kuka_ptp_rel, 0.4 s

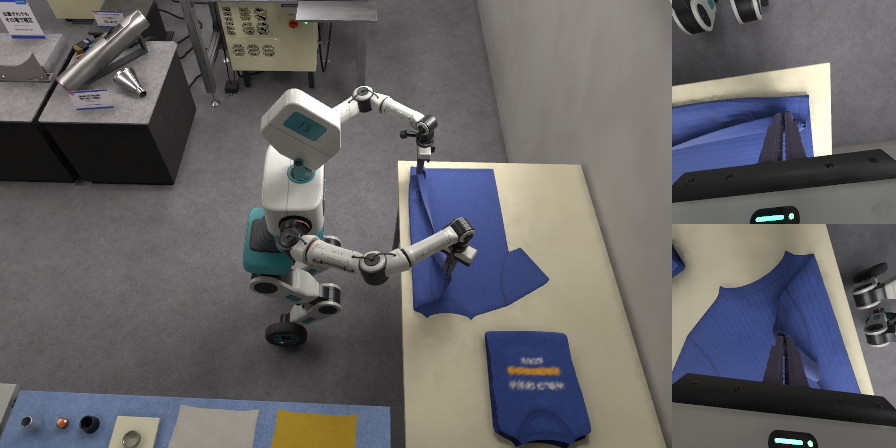R joints 108 31 -101 58 -76 97 -28, 589 -270 895, 0 0 -100, -81 58 0, 4. L joints 100 39 -91 81 -83 97 -139, 532 231 853, 0 0 -100, 3 100 0, 5. Torso joints 203. Base. Camera 230 -1132 2446, -2 56 -83, 100 1 -2

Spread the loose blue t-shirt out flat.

R: PTP_REL {A1 -0.17, A2 0.09, A3 0.08, A4 0.18, A5 -0.14, A6 -0.14, A7 -1.44}
R: GRIP(0.0)
L: PTP_REL {A1 0.02, A2 0.00, A3 -0.04, A4 0.01, A5 0.03, A6 -0.03, A7 3.24}
L: GRIP(6.9)
